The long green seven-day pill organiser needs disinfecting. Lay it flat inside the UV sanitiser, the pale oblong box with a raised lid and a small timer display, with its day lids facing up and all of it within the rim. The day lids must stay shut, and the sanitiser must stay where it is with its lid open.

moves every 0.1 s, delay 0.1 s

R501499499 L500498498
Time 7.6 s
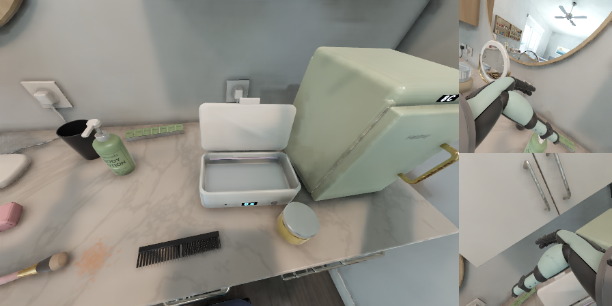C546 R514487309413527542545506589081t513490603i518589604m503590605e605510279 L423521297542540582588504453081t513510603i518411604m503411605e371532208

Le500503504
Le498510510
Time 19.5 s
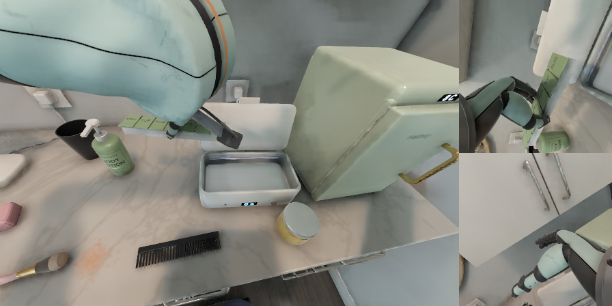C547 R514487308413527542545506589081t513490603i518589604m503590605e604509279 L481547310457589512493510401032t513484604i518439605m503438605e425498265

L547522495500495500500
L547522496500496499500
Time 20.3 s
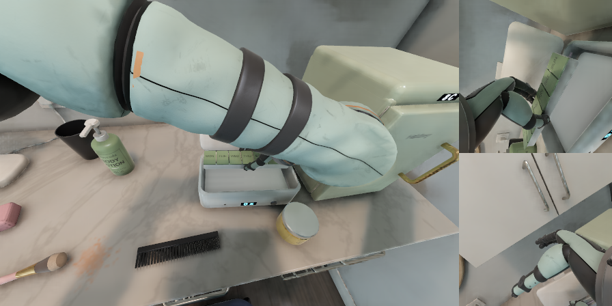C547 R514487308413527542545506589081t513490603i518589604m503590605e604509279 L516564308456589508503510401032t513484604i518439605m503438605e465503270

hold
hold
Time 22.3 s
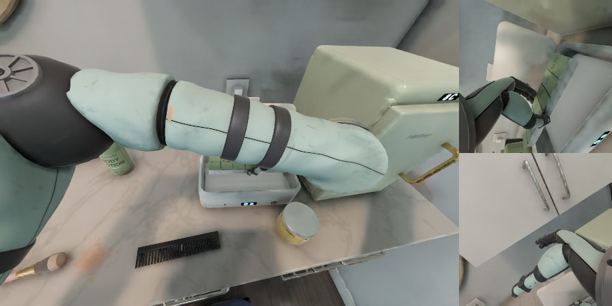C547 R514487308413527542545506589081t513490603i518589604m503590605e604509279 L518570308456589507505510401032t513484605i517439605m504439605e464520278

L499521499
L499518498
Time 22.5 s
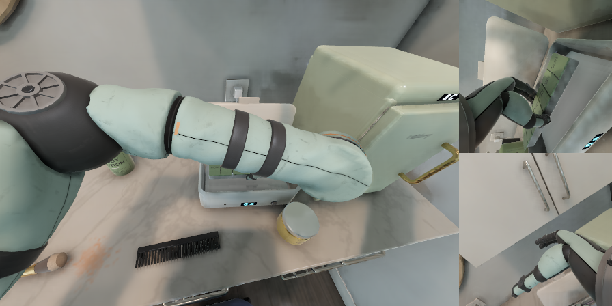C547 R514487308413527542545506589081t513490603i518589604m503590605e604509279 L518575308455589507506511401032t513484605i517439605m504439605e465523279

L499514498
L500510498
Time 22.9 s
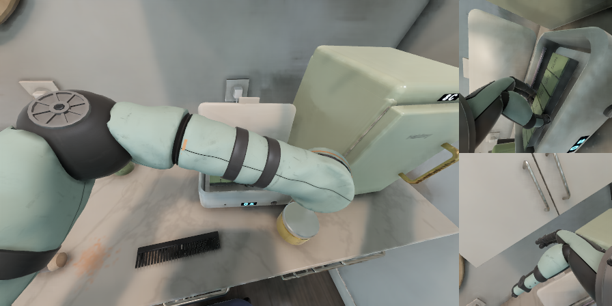C547 R514487308413527542545506589081t513490603i518589604m503590605e604509279 L518582308455589507506511401032t513484605i517439605m504439605e466527280

hold
hold
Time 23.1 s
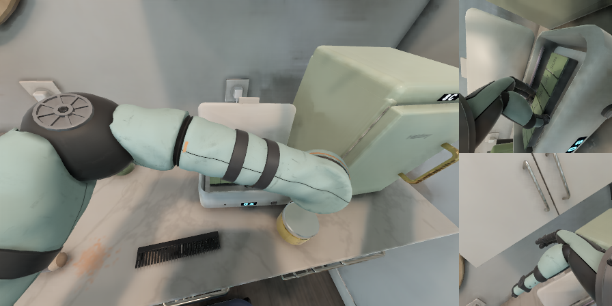C547 R514487308413527542545506589081t513490603i518589604m503590605e604509279 L518582308455589507505511401032t513484605i517439605m504439605e466528280

Lt501493499i500505499m500503499
Lt500498500i500501500m500501500
Lt500501500i500499500m500499500
Lt500501500i500498500m500498500
Lt500502500i500498500m500498500
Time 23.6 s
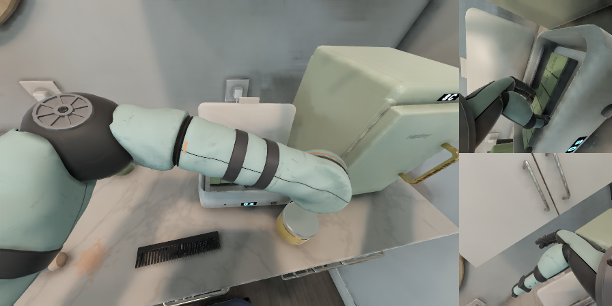C547 R514487308413527542545506589081t513490603i518589604m503590605e604509279 L518582308456589507505511401035t513486605i517438605m504437605e466528280

Lt500502500i500498500m500497500
Lt500506500i500494500m500494500
Lt500509500i500490500m500490500
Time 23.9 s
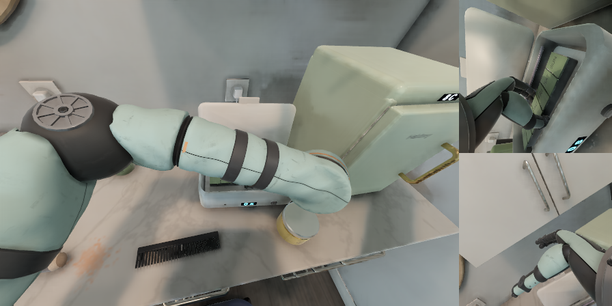C547 R514487308413527542545506589081t513490603i518589604m503590605e604509279 L518582308456589507505511401038t513487605i517436605m504436605e466528280

hold
hold
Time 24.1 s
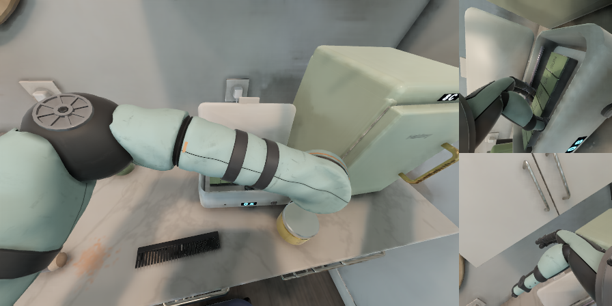C547 R514487308413527542545506589081t513490603i518589604m503590605e604509279 L518582308456589507505511401050t513492605i517430605m504430606e466528280

hold
hold
L499496499
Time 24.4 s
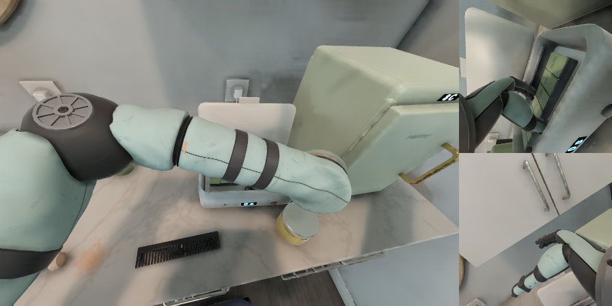C547 R514487308413527542545506589081t513490603i518589604m503590605e604509279 L518582308456589507505511401056t513495605i517427605m504426605e466528280

L499488499
L499478498e497493499
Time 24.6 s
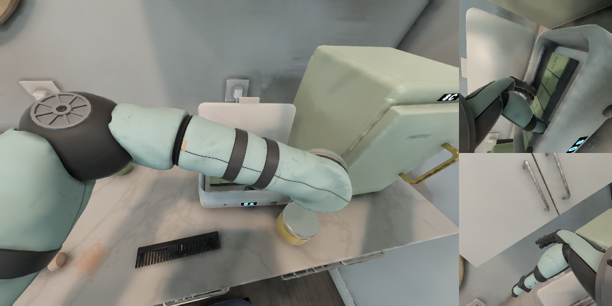C547 R514487308413527542545506589081t513490603i518589604m503590605e604509279 L518581308456589507505511401056t513495605i517427605m504426605e465527280

L497467498500500499500e492483497
L493459497500501496500e485469494
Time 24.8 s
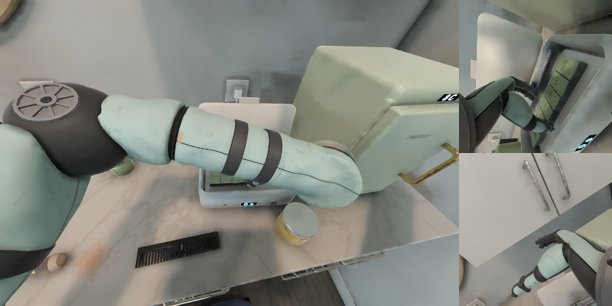C547 R514487308413527542545506589081t513490603i518589604m503590605e604509279 L518576308456589507505510401056t513495605i517427605m504426605e465525279

L484456494500503491500
L475458492499505488500
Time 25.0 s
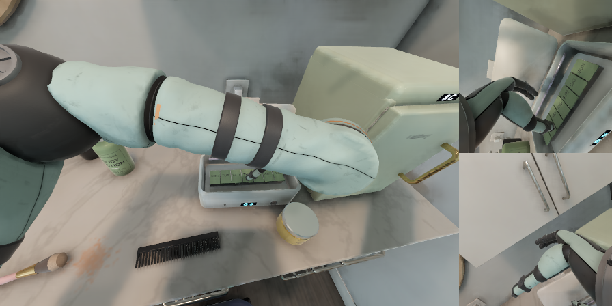C547 R514487308413527542545506589081t513490603i518589604m503590605e604509279 L516567307460591508504510401056t513495605i517427605m504426605e462518278

L464464490499505486500
L457472488500504486500e435501499
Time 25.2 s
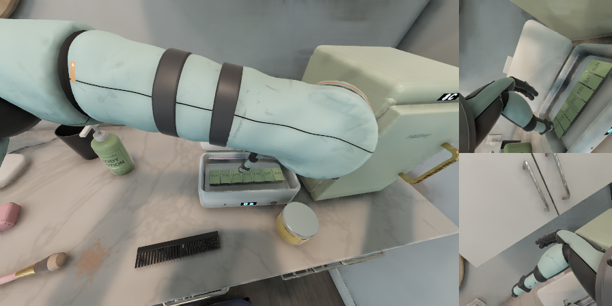C547 R514486308413527542545506589081t513490603i518589604m503590605e604509279 L510558306470595509501510400056t513495605i517427605m504426605e451512277

L454480487500504486500e433512496
L453485487499504486500e432517490
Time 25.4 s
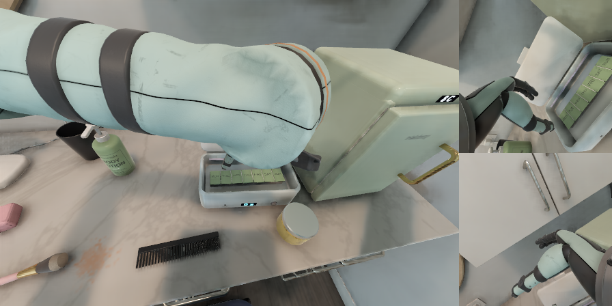C546 R514487309413527542545506589081t513490603i518589604m503590605e604510279 L501553304482598510499510401056t513495605i517427605m504426605e437513277

L455490488499504488500e437523487
L460492489499504490500
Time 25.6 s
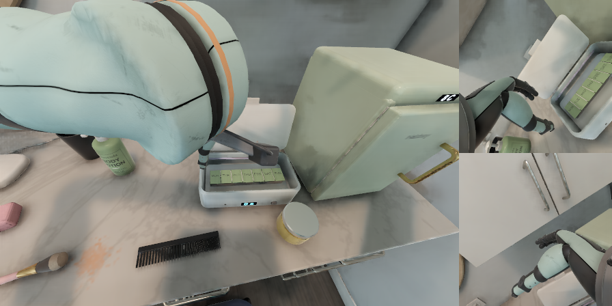C547 R515487308413527542545506589081t513490603i518589604m503590605e605510279 L491550301493599511496510401056t513495605i517427605m504426605e422515275

L469495490499503492500
L478497493499501494500
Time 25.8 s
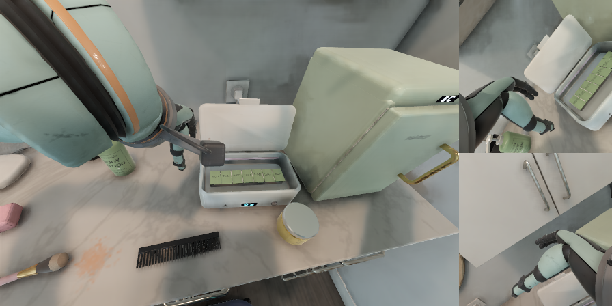C546 R514487309413527542545506589081t513490603i518589604m503590605e605510279 L483549299501599510494510401056t513495605i517427605m504426605e410520271

L489498496
L497499499500500500500
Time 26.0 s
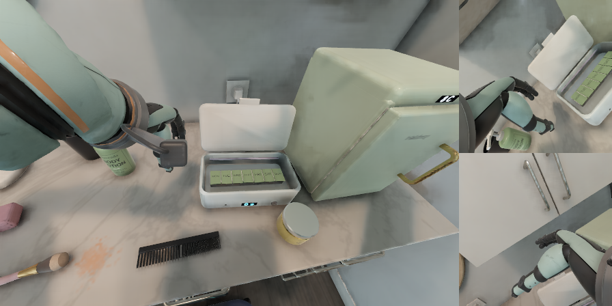C546 R514487309413527542545506589081t513490603i518589604m503590605e605510279 L479549298504599510494510401056t513495605i517427605m504426605e403523268

hold
hold
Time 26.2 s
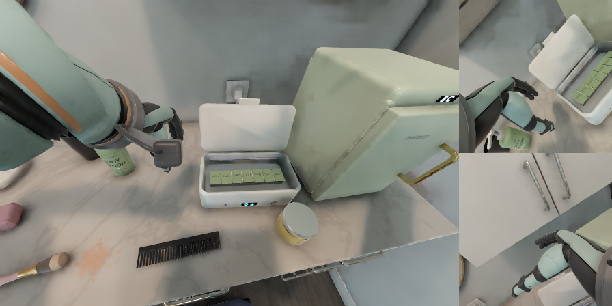C546 R514487309413527542545506589081t513490603i518589604m503590605e605510279 L479549298504599510493511401056t513495605i517427605m504426605e402523268

hold
hold
hold
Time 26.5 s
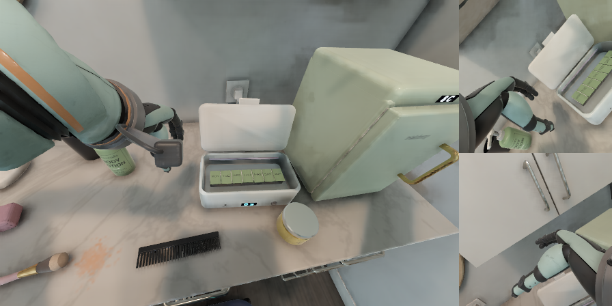C546 R514487309413527542545506589081t513490603i518589604m503590605e605510279 L479549298504599510493510401056t513495605i517427605m504426605e402523268

L501499498
hold
hold
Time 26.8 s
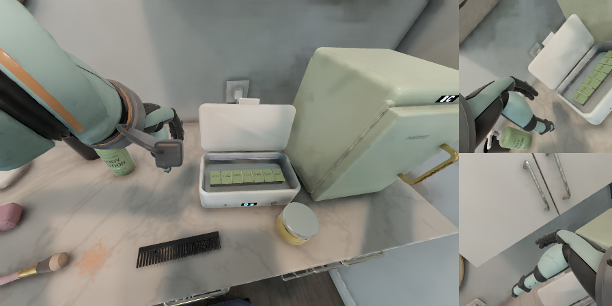C546 R514487309413527542545506589081t513490603i518589604m503590605e605510279 L479549298504599510493510401056t513495605i517427605m504426605e403523268

hold
hold
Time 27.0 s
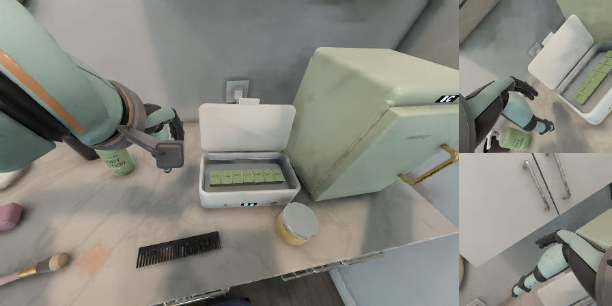C546 R514487309413527542545506589081t513490603i518589604m503590605e605510279 L479549298504599510493510401056t513495605i517427605m504426605e403523268

hold
hold
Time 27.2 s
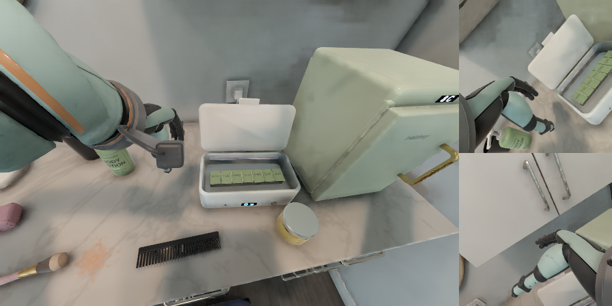C546 R514487309413527542545506589081t513490603i518589604m503590605e605510279 L479549298504599510493510401056t513495605i517427605m504426605e403523268

hold
hold
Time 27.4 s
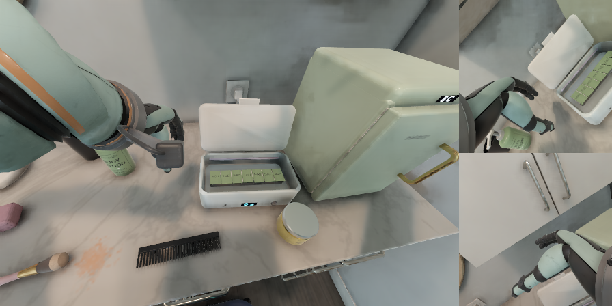C546 R514487309413527542545506589081t513490603i518589604m503590605e605510279 L479549298504599510493510401056t513495605i517427605m504426605e403523268

hold
hold
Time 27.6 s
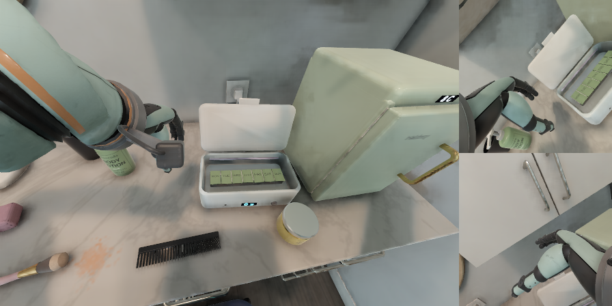C546 R514487309413527542545506589081t513490603i518589604m503590605e605510279 L479549298504599510493510401056t513495605i517427605m504426605e403523268

done
